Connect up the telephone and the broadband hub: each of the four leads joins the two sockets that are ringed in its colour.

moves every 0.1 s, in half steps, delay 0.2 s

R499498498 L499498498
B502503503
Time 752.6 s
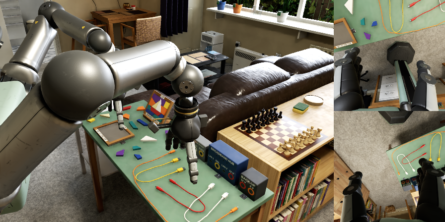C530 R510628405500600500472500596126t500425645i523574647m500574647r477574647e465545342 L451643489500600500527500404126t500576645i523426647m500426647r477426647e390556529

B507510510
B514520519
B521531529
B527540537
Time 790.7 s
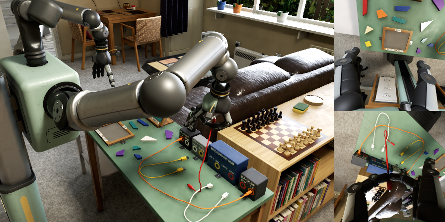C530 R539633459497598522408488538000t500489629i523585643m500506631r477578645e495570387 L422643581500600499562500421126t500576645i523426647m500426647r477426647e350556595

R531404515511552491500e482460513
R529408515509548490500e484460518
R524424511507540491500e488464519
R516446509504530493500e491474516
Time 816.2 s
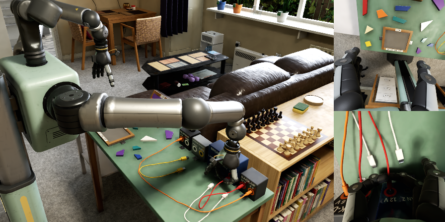C530 R558709470489599492443501582000t500489629i523578645m500507631r477589640e518607429 L421643581500600499562500421126t500576645i523426647m500426647r477426647e350556595

R507492506507498491500
R508492509507498491500
hold
R506492508503498497500
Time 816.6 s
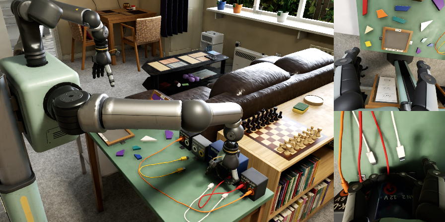C530 R559709471495600496441501581000t500489629i523578645m500507631r477589640e517605424 L422643581500600499562500421126t500576645i523426647m500426647r477426647e350556595

hold
R504494507502500499500
R504494507
hold
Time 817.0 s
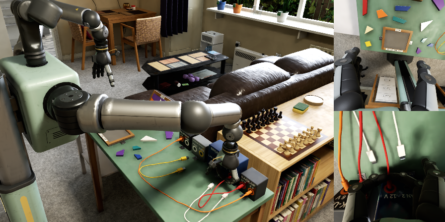C530 R559709471498600497440501580000t500489629i523578645m500507631r477589640e517605422 L422643581500600499562500421126t500576645i523426647m500426647r477426647e350556595

hold
R505492510
R509492513
R511490513
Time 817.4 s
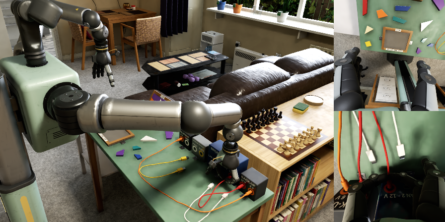C530 R559709471497600498441500580000t500489629i523578645m500507631r477589640e517605422 L422643581500600499562500421126t500576645i523426647m500426647r477426647e350556595

R512490516
R514490517
R516490517
R516490517
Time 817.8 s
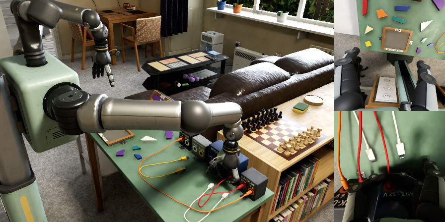C530 R560708472498600498440500580000t500489629i523578645m500507631r477589640e517605423 L421643581500600500562500421126t500576645i523426647m500426647r477426647e350556595

hold
hold
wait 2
R509492511
R504494507
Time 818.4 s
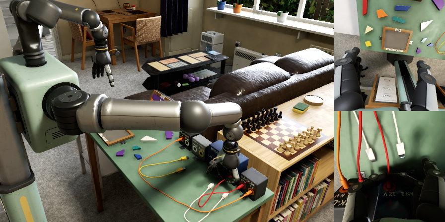C530 R560708472498600498440500580000t500489629i523578645m500507631r477589640e517605423 L421643581500600499562500421126t500576645i523426647m500426647r477426647e350556595

R499496502
R494496498
R494496498
hold
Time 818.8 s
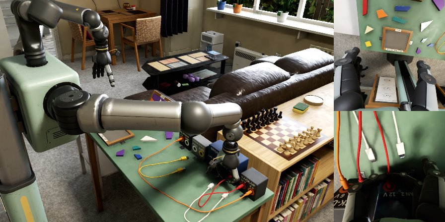C530 R560708472499600499440500580000t500489629i523578645m500507631r477589640e517605422 L422643581500600499562500421126t500576645i523426647m500426647r477426647e350556595

hold
hold
Rm500485490r500501499
Rt500506495i500506497m500490493r500504497
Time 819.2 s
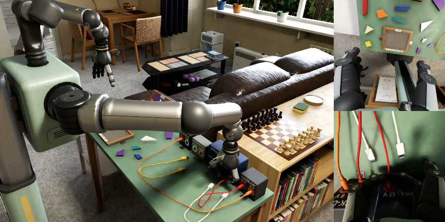C530 R560708472498600499440500580000t500489629i523578645m500507631r477589640e517605421 L422643581500600499562500421126t500576645i523426647m500426647r477426647e349556595

Rt500499498i500516491m500501497
Rt500494500i500517490m500508499r500509493
Rt500493500i500513491m500509500r500508494
Ri500512491m500509501r500510492
Rt500497500m500504501
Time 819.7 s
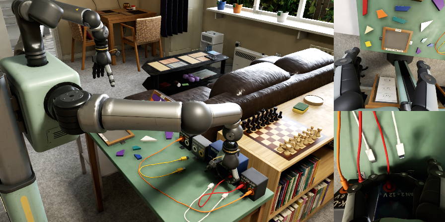C530 R560708472498600498440500580002t500488629i523591638m500508629r477593637e517605421 L422643581500600499562500421126t500576645i523426647m500426647r477426647e349556595

hold
hold
hold
R491476493
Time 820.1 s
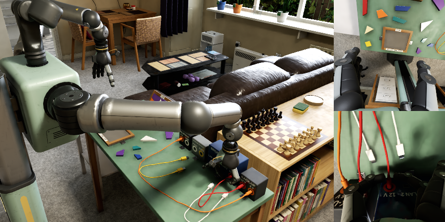C530 R560708472498600498441500580015t500483629i523603629m500516631r477602630e517605421 L422643581500600499562500421126t500576645i523426647m500426647r477426647e349556595

R484454489
R482444489
R484450489
R491468493
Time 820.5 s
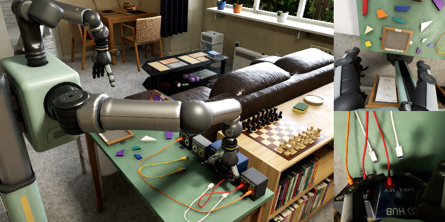C530 R558702470498600499441500580016t500483629i523603629m500516631r477603629e516603418 L422643581500600499562500421126t500576645i523426647m500426647r477426647e349556595

hold
hold
hold
hold
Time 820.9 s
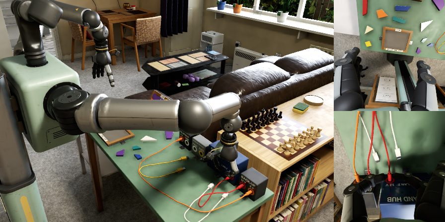C530 R556697469498600499441500580016t500483629i523603629m500516631r477603629e516600415 L422643581500600499562500421126t500576645i523426647m500426647r477426647e349556595

Rt500493507m500506506
Rt500476516m500524515
Rt500458518m500539517
Rt500453511m500546510
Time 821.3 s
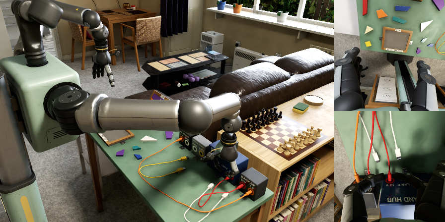C530 R556697469498600498441500580017t500482630i523603629m500517632r477603629e516600415 L422643581500600499562500421126t500576645i523426647m500426647r477426647e349556595

Rt500461503m500533503
Rt500475498m500523498
Rt500487497m500511498
hold
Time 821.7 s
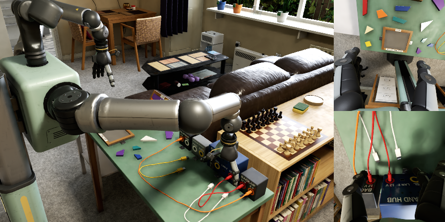C530 R556697469498600498441500580108t500437648i523603629m500563649r477603629e516600415 L422643581500600499562500421126t500576645i523426647m500426647r477426647e349556595

R496498501501500498500t500500499m500499499
R481500509504502495500t500504500m500495500
R461500520507502490500t500507500m500492500
R439502530511502484500t500510500m500490500e490498462
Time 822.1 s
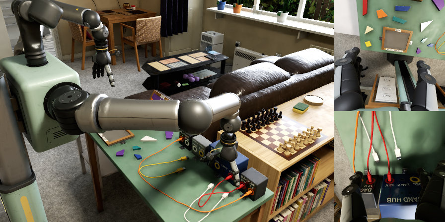C530 R556697469498600498441500580126t500426645i523603629m500573647r477603629e516600415 L422643581500600499562500421126t500576645i523426647m500426647r477426647e349556595

R424504541516504480500t500510499m500489499
R416504545517504478500t500509499m500489499
R414504546517504478500t500507500m500489500
R414506546517504478500t500506500m500490500
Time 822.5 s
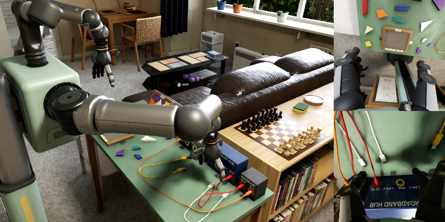C530 R545698476509599506443500582108t500435646i523603629m500561647r477603629e514600407 L422643581500600499562500421126t500576645i523426647m500426647r477426647e349556595

R414508546517504478500t500506500m500489500
R416506547517504478500t500507499m500488500e511510532
R419504543516504480500t500508499m500488500e515506548
R436504534513504485500t500509499m500488500
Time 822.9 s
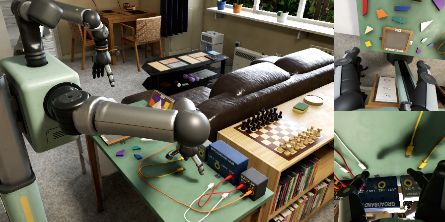C530 R524700487529594519446500584086t500444645i523603629m500547646r477603629e513604405 L422643581500600499562500421126t500576645i523426647m500426647r477426647e349556595

R455504525510502488500t500509500m500488500
R478500512t500509500m500488500
R491500502501500498500t500509500m500488500
Rt500509500m500495500
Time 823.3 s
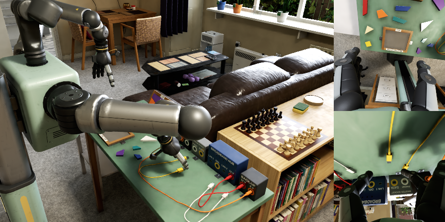C530 R512701495539588526448498585063t500453645i523603629m500533647r477603629e516605415 L422643582500600499562500421126t500576645i523426647m500426647r477426647e350556595

Rt500510500m500495500
Rt500511500m500497500
Rt500512500
Rt500512500
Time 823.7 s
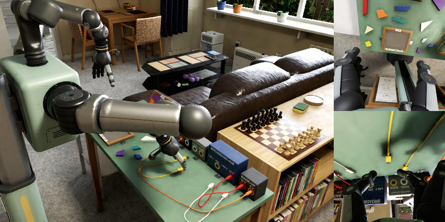C530 R512701494539588525448499585045t500462645i523603629m500525647r477603629e516606417 L422643581500600499562500421126t500576645i523426647m500426647r477426647e350556595

Rt500503500m500494499
Rm500499500
Rt500502500
R498502499m500498499
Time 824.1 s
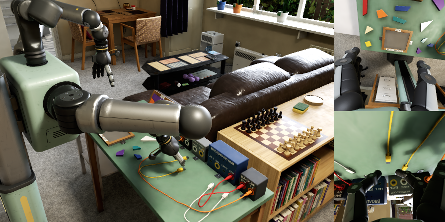C530 R512701495539588525448499585031t500472645i523603629m500521646r477603629e516606417 L422643581500600499562500421126t500576645i523426647m500426647r477426647e350556595

R496518499t500501500m500502500
R493536496t500503500
R493544496t500505499i500499501m500494499r500499501
R497544497t500501500i500500499m500501501r500500499
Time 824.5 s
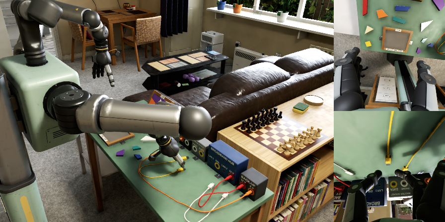C530 R512704494539588525448499585030t500473645i523603629m500521646r477603629e516607417 L421643581500600499562500421126t500576645i523426647m500426647r477426647e350556595

R498536499t500503499i500499500m500497499r500499500
R498526499t500500501i500501499m500504501r500501499
R498512499i500504496r500504496
Ri500504496r500504496
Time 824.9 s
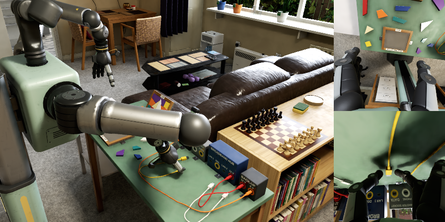C530 R512713494539588525448499585026t500476644i523599632m500519646r477599632e516612417 L422643581500600499562500421126t500576645i523426647m500426647r477426647e350556595

Rt500499500
R499500498502500501500t500502500i500502498m500498500r500502498
Rt500505500m500495500r500503497
hold
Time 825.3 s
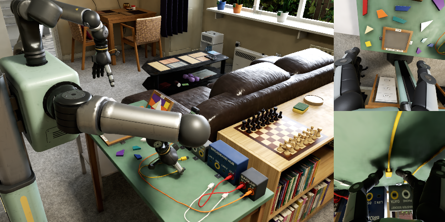C530 R511713494540588525448499585028t500476645i523599632m500522647r477599632e516613418 L421643581500600499562500421126t500576645i523426647m500426647r477426647e350556595

Rt500505500m500495500
Rt500505500m500495500
Rt500505500m500495500
Rt500505500m500495500
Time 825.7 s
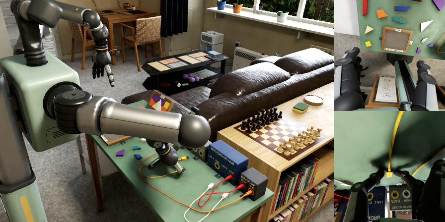C530 R512713494540588526448499585020t500480645i523599632m500517647r477599632e516613417 L422643581500600499562500421126t500576645i523426647m500426647r477426647e350556595

Rt500506500m500495500
Rt500502499m500499499
R498502501t500515494i500502498m500479490r500502498
Rt500527485i500499501m500461474r500499501
Rt500536477i500496503m500452461r500496503
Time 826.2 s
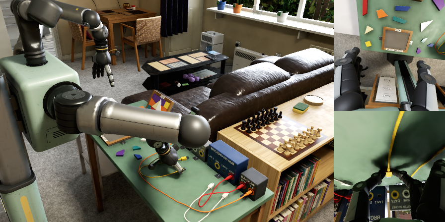C530 R512713494540588526448499585013t500482646i523599632m500513647r477599632e516613417 L421643581500600499562500421126t500576645i523426647m500426647r477426647e350556595

Rt500535478i500494504m500454462r500495504
Ri500494505m500453462r500494504
Ri500493504r500494504
Rt500533480i500493504
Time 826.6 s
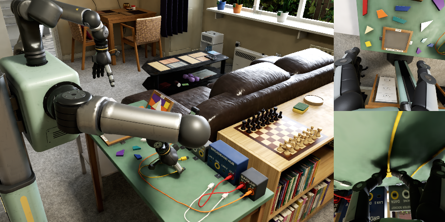C530 R512714494540588526448498585009t500485644i523595636m500511646r477595636e516613417 L422643581500600499562500421126t500576645i523426647m500426647r477426647e350556595

Rt500529483i500493504m500458469r500493504
Rt500524488i500493504m500464477r500493504
Rt500523489i500493504m500466479r500493504
R499490498t500526486i500493504m500461474r500494503
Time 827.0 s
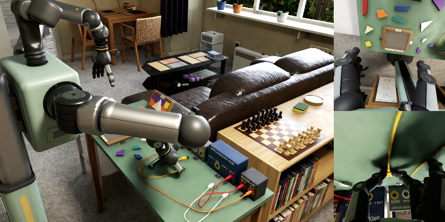C530 R511714494539588526448498585009t500485644i523588640m500511646r477589640e516613417 L421643581500600499562500421126t500576645i523426647m500426647r477426647e350556595

R501478498t500529483i500493504m500458469
R507462498t500530483i500494503m500457469r500497501e501476498
R516448494500498500500t500525487i500494503m500463476r500496502e495468482
R542458483500494500500t500519491i500494502m500471483r500494502e486476446
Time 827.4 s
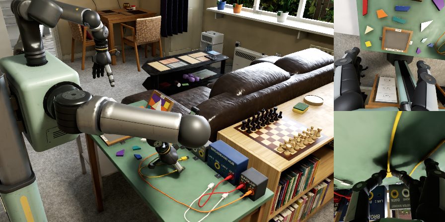C530 R512712494539588526448498585009t500485644i523582643m500511646r477581644e516612416 L422643581500600499562500421126t500576645i523426647m500426647r477426647e350556595

R571480470502492499500t500516493m500475487r500495502e479490415
R588498463502490499500t500517493m500474487r500498501e473500413
R590500463502488501500t500516493i500501500m500475487r500501500e471504427
R583500472504490501500i500502499e478500448
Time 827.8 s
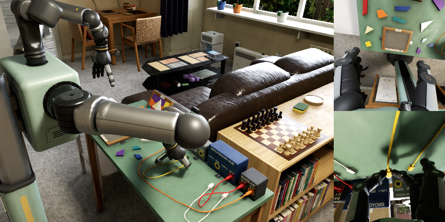C530 R518704492538588527445498584009t500485644i523576646m500512646r477576646e513608405 L421643582500600499562499421126t500576645i523426647m500426647r477426647e350556595

R570500481504492501500r500501499
R554500495502494499500
R540504507
R522504510
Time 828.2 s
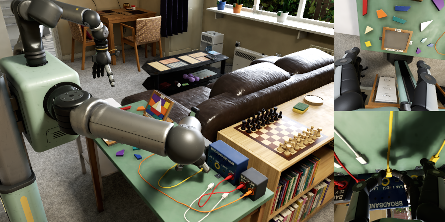C530 R537704485536588532439496579010t500484644i523576646m500512646r477576646e508608393 L422643581500600499562500421126t500576645i523426647m500426647r477426647e350556595

R509500505
hold
hold
hold
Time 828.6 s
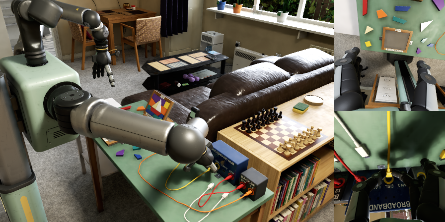C530 R545705486535587533438495578010t500484644i523577645m500512646r477577645e509608394 L422643581500600499562500421126t500576645i523426647m500426647r477426647e350556595

hold
hold
R503498503499500502500
R509496507499500504500
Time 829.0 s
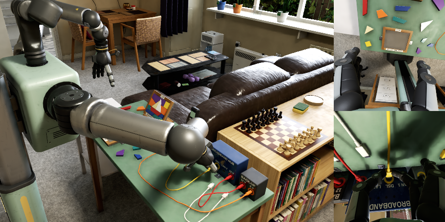C530 R545705486536587534438495578010t500484644i523577645m500512646r477577645e509608394 L422643581500600499562500421126t500576645i523426647m500426647r477426647e350556595

R509496507
R505498506
R503498503
R503498503
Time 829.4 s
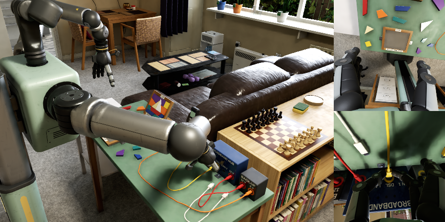C530 R547705487534588533438495578010t500484644i523577645m500512646r477577645e510608396 L422643581500600499562500421126t500576645i523426647m500426647r477426647e350556595

R503498503
R503498503
R505498506t500518492i500501500m500472485r500501500
R507498506t500522490m500467481
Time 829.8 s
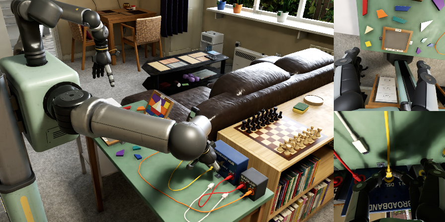C530 R548705488534588533438495578010t500484644i523577645m500512646r477577645e510608397 L422643581500600499562500421126t500576645i523426647m500426647r477426647e350556595

Rt500525487m500463476
R505496504t500528484m500459471
Rt500531481m500456466
Rt500533479m500452461
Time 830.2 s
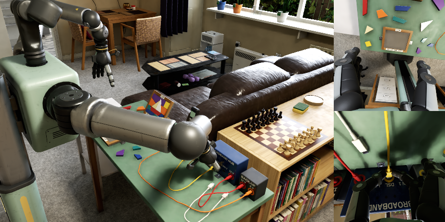C530 R548705488534588533438495578009t500485644i523578645m500512646r477578645e510608398 L421643581500600499562500421126t500576645i523426647m500426647r477426647e350556595

hold
hold
R509496507
R512496510
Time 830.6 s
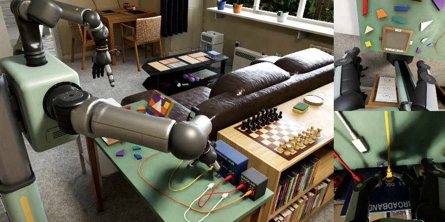C530 R548705488534588533438495578009t500486643i523578645m500512646r477578645e510608398 L422643581500600499562500421126t500576645i523426647m500426647r477426647e350556595

R514494510
R514494510
R515494513
R519494514
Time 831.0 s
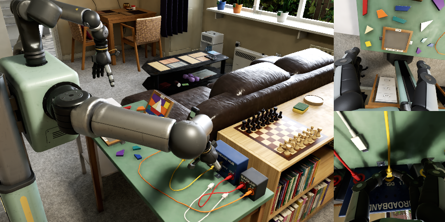C530 R549705489533588533438495578008t500486643i523578645m500512646r477578645e511608399 L421643581500600499562500421126t500576645i523426647m500426647r477426647e350556595

R523494515
R524494517
hold
hold
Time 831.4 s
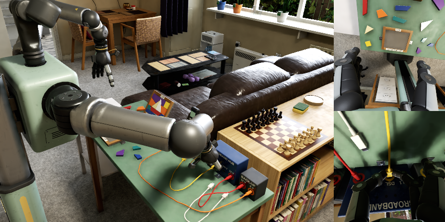C530 R549705489533589532437495578008t500486643i523578645m500512646r477578645e511608400 L421643581500600499562500421126t500576645i523426647m500426647r477426647e350556595

hold
hold
hold
R510494509
R505496506
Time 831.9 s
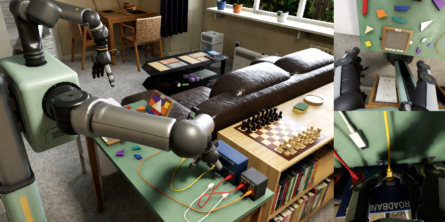C530 R550705489532589533437495577008t500486643i523578645m500512646r477578645e511608400 L421643581500600499562500421126t500576645i523426647m500426647r477426647e350556595

R499498502
R496498499
R494500498
hold
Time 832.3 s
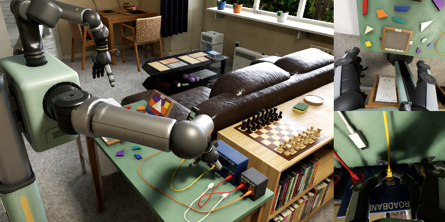C530 R550705489533588533437495578008t500486643i523578645m500512646r477578645e511608399 L422643581500600499562500421126t500576645i523426647m500426647r477426647e350556595

Rt500529483i500499500m500455467r500499500
Rt500532480m500452461
Rt500525486m500461474
Rt500509497i500501500m500485494
R496498499t500499500m500500501
